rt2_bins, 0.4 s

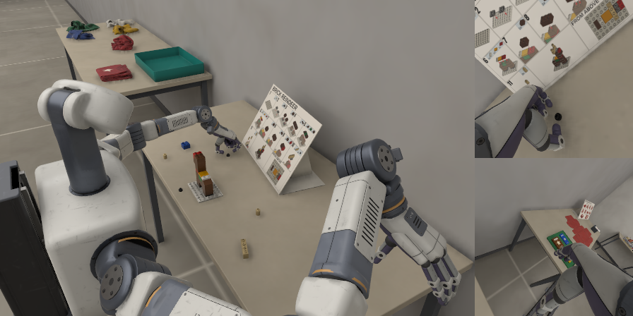R 498 -439 328, 0 0 -100, 42 -91 0, 96, tips 15 -12 123, 21 106 124, 4 106 125, -13 107 122, -28 104 102. L 641 557 9, 0 0 -100, -97 23 0, 23, tips 16 -20 106, 17 -73 108, 6 -43 74, -10 -40 66, -22 -39 59. Base. Camera 25 -700 853, 39 75 -53, 88 -48 -2

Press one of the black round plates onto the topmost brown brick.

0 128 128 128 128 128 128 0 128 128 128 128 128 128 128 128 128 128 128 128 128 128 128 127 128 123 128 128 128 219 128 127 128 128 132 128 128 128 128 128 128 128 128 128 128 128 128 128
